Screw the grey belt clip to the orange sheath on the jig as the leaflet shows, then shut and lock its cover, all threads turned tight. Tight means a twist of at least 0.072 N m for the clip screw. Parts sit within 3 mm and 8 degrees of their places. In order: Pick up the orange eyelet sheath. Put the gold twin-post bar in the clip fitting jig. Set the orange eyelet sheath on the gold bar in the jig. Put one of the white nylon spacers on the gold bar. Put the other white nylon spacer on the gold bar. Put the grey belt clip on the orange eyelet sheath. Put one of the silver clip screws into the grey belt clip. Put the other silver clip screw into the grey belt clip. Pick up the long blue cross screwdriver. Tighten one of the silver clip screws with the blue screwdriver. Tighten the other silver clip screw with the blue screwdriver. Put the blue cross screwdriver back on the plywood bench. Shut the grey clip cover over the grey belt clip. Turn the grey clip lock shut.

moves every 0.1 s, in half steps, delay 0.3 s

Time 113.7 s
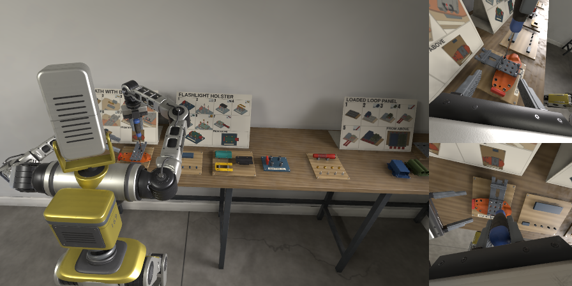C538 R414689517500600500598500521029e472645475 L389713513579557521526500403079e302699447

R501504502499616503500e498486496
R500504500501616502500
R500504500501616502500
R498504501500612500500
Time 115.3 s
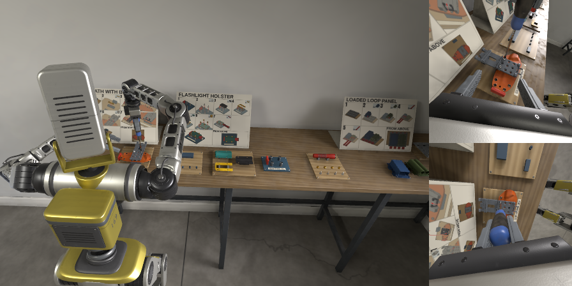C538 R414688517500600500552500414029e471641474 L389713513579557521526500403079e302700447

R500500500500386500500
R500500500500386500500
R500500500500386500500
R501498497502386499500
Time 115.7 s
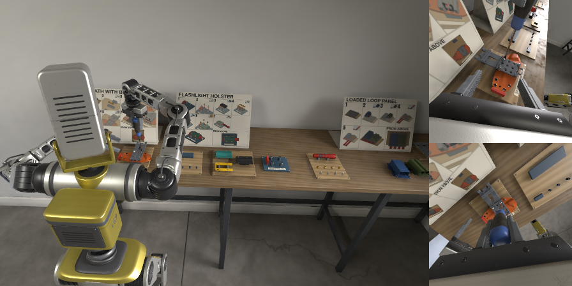C538 R414688517500600500598500481029e472644475 L389713513579557521526500403079e302700447

R500500500500386500500
R502500499500386500500
R502500499500386500500
R503500501500386500500
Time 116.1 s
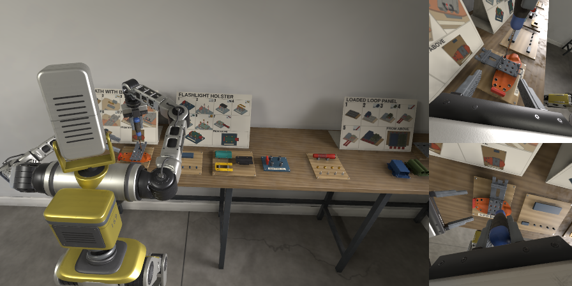C538 R414688517500600500580500560029e472646475 L389713513579557521526500403079e302700447

R501500502500386500500
R501500502500386500500
R500500500500386500500
R501498502500386500500
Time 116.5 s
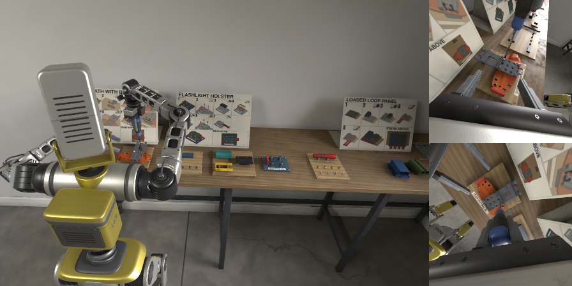C538 R415688517500600500519500598029e472647476 L389713513579557521526500403079e302700447

R501500502500386500500
R501500502500386500500
R498500501500386500500
R496500502499394498500
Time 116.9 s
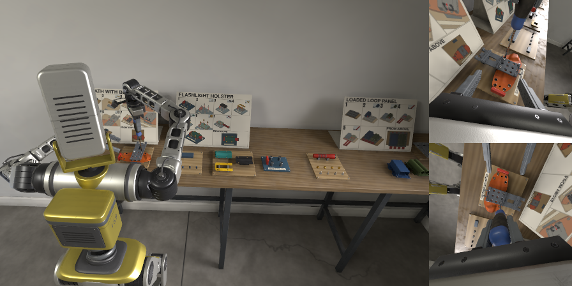C538 R415688517500600500432500573029e472649476 L389713513579557521526500403079e302700447

R497504499501432497500
R497508499
R500510500
R500508500
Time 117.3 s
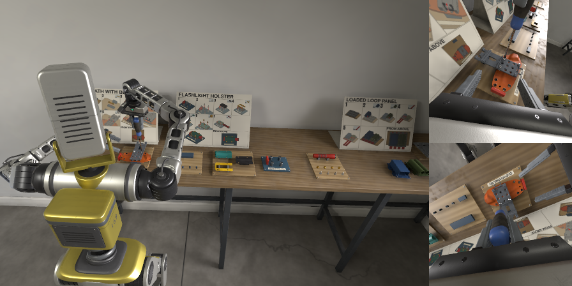C538 R415688518500600500401500511029e471650477 L389713513579557521526500403079e302700447

R500508500
hold
hold
hold
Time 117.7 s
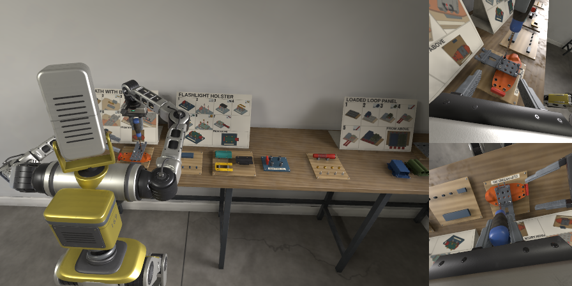C538 R414689517501600500400501500029e471650477 L389712513579557521526500403079e302700447

R505506502499546503500
R502506499501592502500e506494500
R500506500500614500500
R498506501499616498500
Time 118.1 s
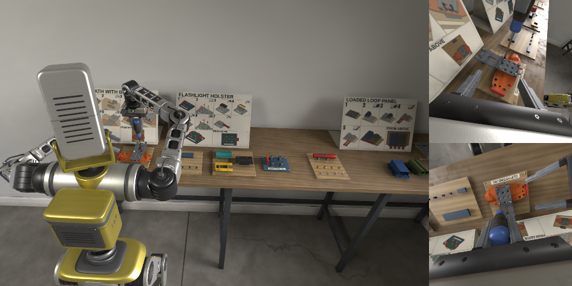C538 R414690517501600500400500503029e472651477 L389713513579557521526500403079e302700447

R499506498500616500500
R500506500500616500500
R499506498500616500500
R499506498500616500500
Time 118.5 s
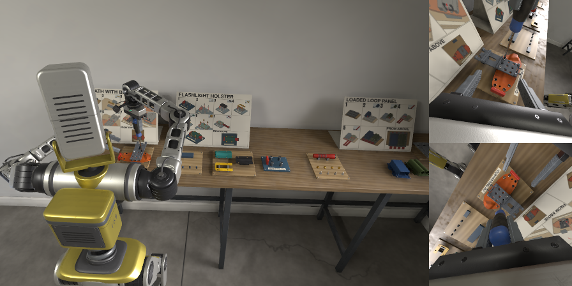C538 R414690517500600500434500575029e472649476 L389713513579557521526500403079e302699447

R499506498500614500500
R502506499499616503500 L500500500
R500506500498616501500
R500504500498616501500e498486496
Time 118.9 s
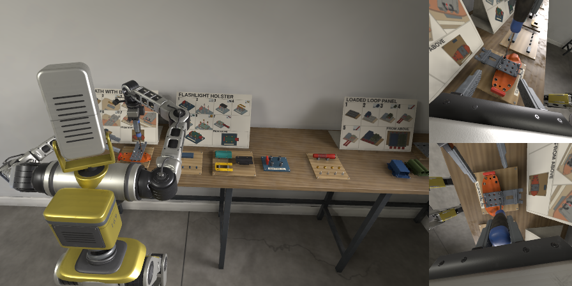C538 R414690517501600501511499599029e472648476 L389713513579557521526500403079e302699447

R497504499500616500500
R497504499500616500500
R497504499500616500500
R499504503498616501500
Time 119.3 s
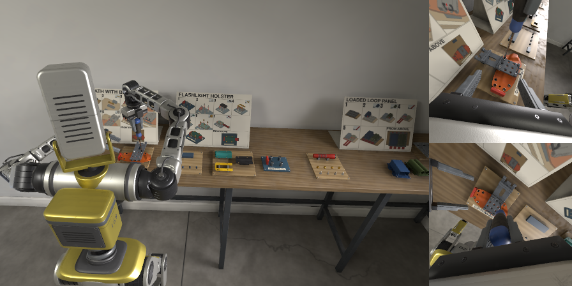C538 R414690517500600500574500567029e472646476 L389713513579557521526500403079e302699447

R499504503498616501500
R496504502500616500500
R498504501500614500500
R500504500501614502500
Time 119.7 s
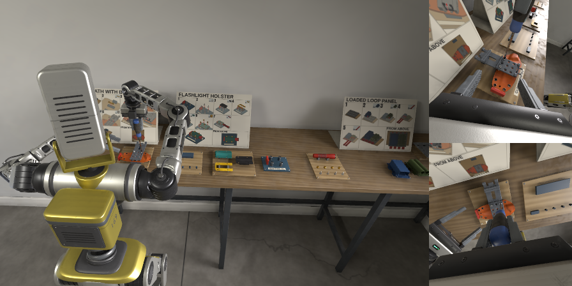C538 R414690517500600500598500479029e472644475 L389712513579557521526500403079e302700447

R500504500501616502500
R498504501500614500500
R498504501500594500500
R498504501500570500500
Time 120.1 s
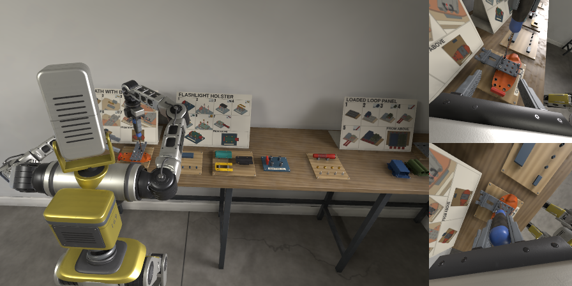C538 R414690517500600500551500414029e472641474 L389713513579557521526500403079e302700447

R500496500501538502500
R500490500501510502500
R500488500501480502500
R500494500500452500500
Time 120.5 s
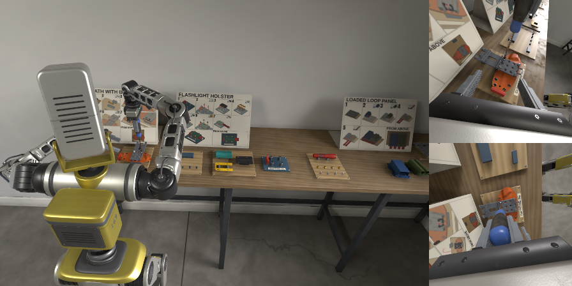C538 R414690517501600500492500400029e471640474 L389713513579557521526500403079e302700447

R500500500500420500500
R500500500500398500500
R501500497500388500500
R497500499499386498500
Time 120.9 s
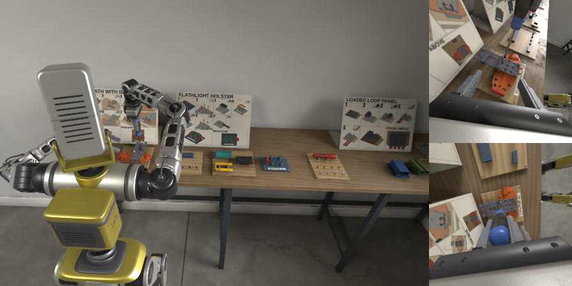C538 R414688517500600500515500401029e471641474 L389713513579557521526500403079e302700447

R498500501499386498500
R500500500500388500500
R501500497500388500500
R501498497500386500500
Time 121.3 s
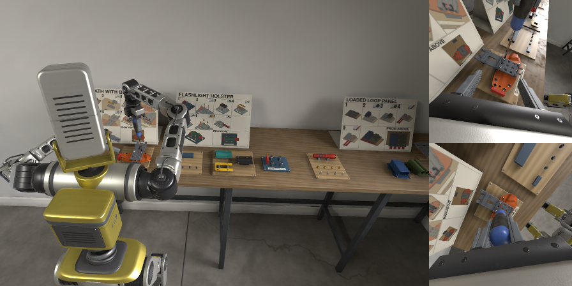C538 R414688517500600500576500435029e471642474 L389713513579557521526500403079e302700447

R500498500500386500500
R500500500500386500500
R502502499500386500500
R502500499500386500500
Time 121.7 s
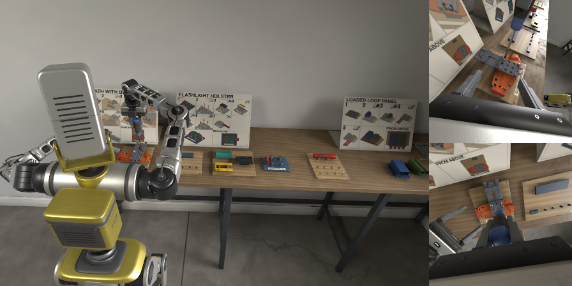C538 R414688517500600500599500512029e471644475 L389713513579557521526500403079e302700447

R502498499500386500500
R502500499500386500500
R502500499500386500500
R503500501500386500500
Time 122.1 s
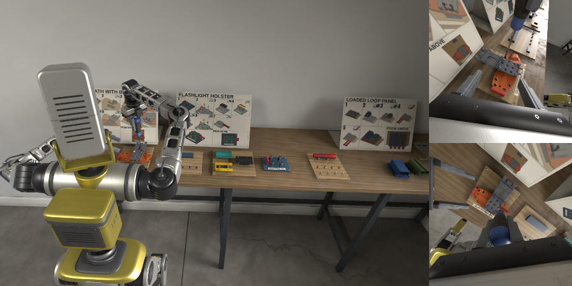C538 R414688517500600500549500587029e472647476 L389713513579557521526500403079e302700447

R501498502500386500500
R499500503499386498500
R496500502499386498500
R500500500500386500500
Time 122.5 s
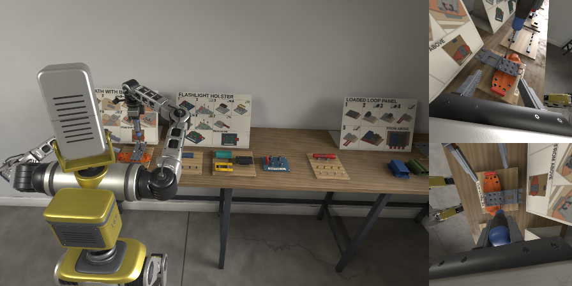C538 R415688517500600501478499598029e473648476 L389713513579557521526500403079e302700447

R501500502500386500500
R503500501500394500500
R500504500500432500500
R500508500500474500500
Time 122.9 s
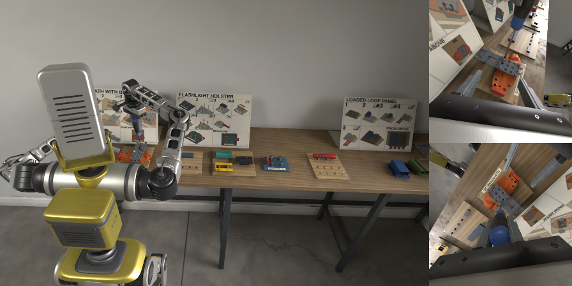C538 R414688517500600500413500549029e472649476 L389713513579557521526500403079e302700447

R500510500
R500510500
hold
hold
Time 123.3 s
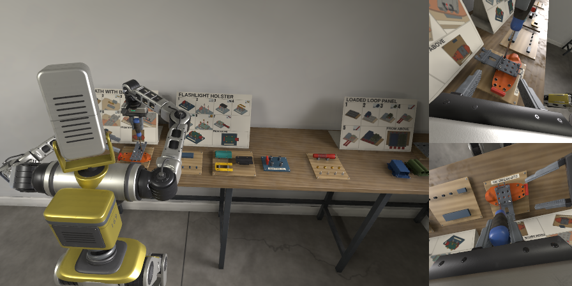C538 R415689517500600500400500500029e472651477 L389713513579557521526500403079e302700447

hold
R498506501499546498500
R500506500500592500500
R500506500500614500500e502494499
